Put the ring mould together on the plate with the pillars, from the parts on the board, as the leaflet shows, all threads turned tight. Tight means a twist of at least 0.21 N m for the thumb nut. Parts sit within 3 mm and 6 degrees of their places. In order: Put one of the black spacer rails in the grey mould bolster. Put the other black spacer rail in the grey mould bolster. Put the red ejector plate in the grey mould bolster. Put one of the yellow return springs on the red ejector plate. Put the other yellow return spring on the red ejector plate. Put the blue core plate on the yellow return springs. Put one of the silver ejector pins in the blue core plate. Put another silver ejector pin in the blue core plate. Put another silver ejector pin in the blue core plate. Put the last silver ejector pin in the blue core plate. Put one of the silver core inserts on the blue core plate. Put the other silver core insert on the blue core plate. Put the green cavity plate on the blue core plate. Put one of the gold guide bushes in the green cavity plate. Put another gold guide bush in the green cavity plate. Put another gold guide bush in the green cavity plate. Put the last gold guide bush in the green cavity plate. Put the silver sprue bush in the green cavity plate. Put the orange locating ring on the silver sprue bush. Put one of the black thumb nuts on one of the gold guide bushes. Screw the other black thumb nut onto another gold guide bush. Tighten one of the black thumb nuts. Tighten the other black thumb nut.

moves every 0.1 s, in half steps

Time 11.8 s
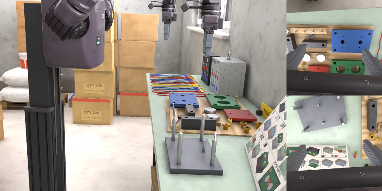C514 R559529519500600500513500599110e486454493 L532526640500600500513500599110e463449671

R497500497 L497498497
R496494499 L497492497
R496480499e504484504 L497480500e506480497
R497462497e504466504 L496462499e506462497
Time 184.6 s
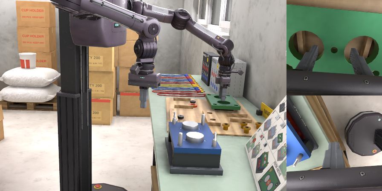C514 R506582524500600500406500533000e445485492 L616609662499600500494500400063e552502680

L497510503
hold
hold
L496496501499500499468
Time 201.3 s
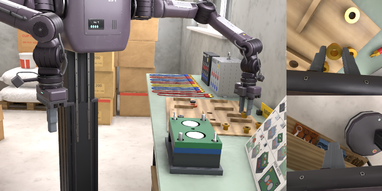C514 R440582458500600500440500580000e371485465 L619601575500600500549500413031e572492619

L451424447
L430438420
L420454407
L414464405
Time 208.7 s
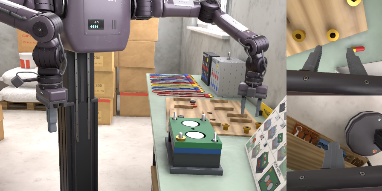C514 R439582458500600500440500580000e371485465 L618597558499600500588501453048e574490607

L579532580499484499500
L567528569500486500500
L556522555501488499500
L540514539500492497500
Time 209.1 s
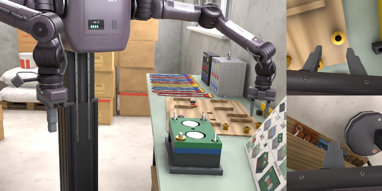C514 R440582458500600500440500580000e371485465 L635604575500600500593500464048e575496602

L524508527500494497500
L511502514
L500498503500500500500
hold
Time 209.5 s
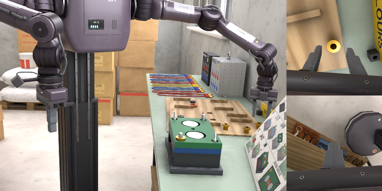C514 R439582458500600500440500580000e371485465 L638605577500600500594500465048e575499600

hold
hold
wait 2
L494496500
hold
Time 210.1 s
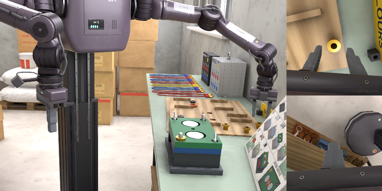C514 R439582458500600500440500580000e371485465 L637605577500600500594500465048e575498600

hold
hold
L494520497
L494542497
L494540500
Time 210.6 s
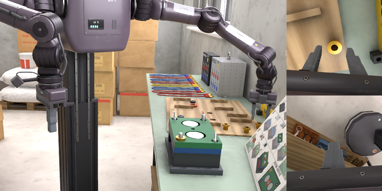C514 R439582458500600500440500580000e371485465 L637610576500600500594500465048e574502598

L497526500
L497512500
hold
hold
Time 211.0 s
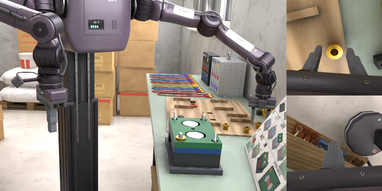C514 R439582458500600500440500580000e371485465 L637614576500600500594500465048e574504596

L497496503500500500474
hold
hold
hold
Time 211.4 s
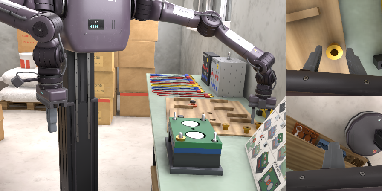C514 R439582458500600500440500580000e371485465 L637614576500600500594500465040e574505596

hold
hold
hold
hold
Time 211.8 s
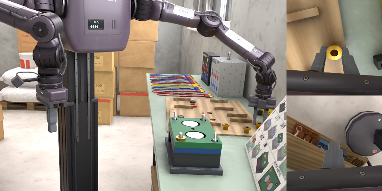C514 R439582458500600500440500580000e371485465 L637614576500600500594500465029e574505596

L497462500500500500492
L496426499
L489410492
L476412479500498500500
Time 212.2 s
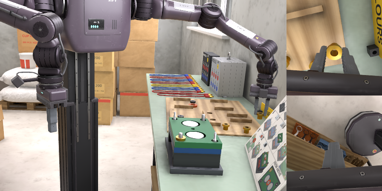C514 R439582458500600500440500580000e371485465 L636599575500600500594500465029e575496602

L457424450500496500500
L438438423500496500500
L427452406500496500500
L424464403500496500500
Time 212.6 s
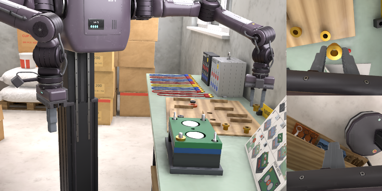C514 R439582458500600500440500580000e371485465 L623587558501600500595499468029e574489608

L423472402500494500500
L423476402500494500500
L423480402499496501500
L421482400499496501500
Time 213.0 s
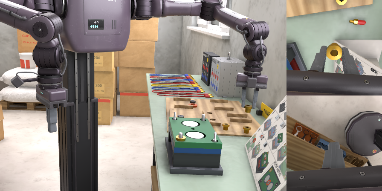C514 R439582458500600500440500580000e371485465 L606582536500600499596499472029e575488601

L420486402501494501500e501492425
L421488400500494500500e495490417
L421488400499496501500e491486415
L421488400499496501500e484488408
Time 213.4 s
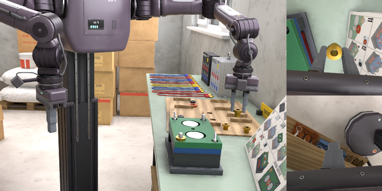C514 R439582458500600500440500580000e371486465 L589580514500600500597500476029e574486585

L423490402500494500500e478492405
L423492402500494500500e468492398
L425494405500496500500e461494400
L431496410499496499500
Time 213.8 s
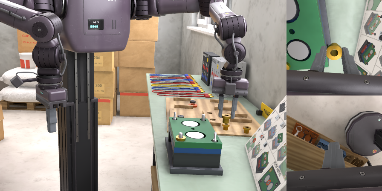C514 R439582458500600500440500580000e370485465 L573579492500600500598500479029e568484564

L440496424497496500500
L451496441
L466496461500498500500
L477498475500498500500
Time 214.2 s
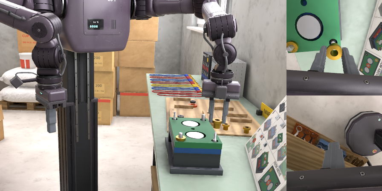C514 R439582458501600500440500580000e370485465 L563578480500600500598500482029e560486551

L489500489
hold
L501498504
hold
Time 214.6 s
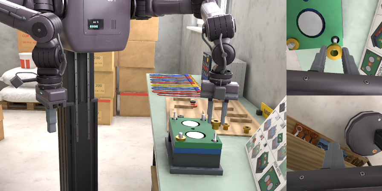C514 R439582458500600500440500580000e370485465 L562579478500600500598500482029e559486549

hold
hold
L501498504
L503498506
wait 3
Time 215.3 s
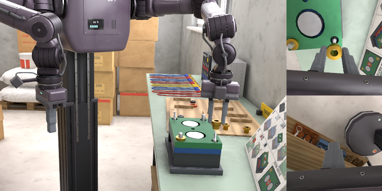C514 R439582458501600500440500580000e370485465 L562578479500600500598500482029e559486550

L500512506
L500524506
L501528504
L501524504
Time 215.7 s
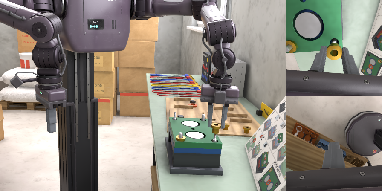C514 R439582458501600500440500580000e370485465 L563583479500600500598500482029e559489549

L499526504
L499524504
L499524504
L499524504
